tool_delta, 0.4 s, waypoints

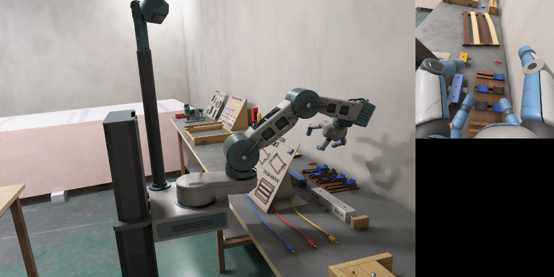R 490 380 1309, -13 61 78, 87 46 -20, 101, tips 0 -62 157, 93 0 158, 0 58 158, -41 0 157. Base. Camera 597, -2 25 97, 100 7 0

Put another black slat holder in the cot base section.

R402570599501500500501i500500500m500500500r501500500 B500500500
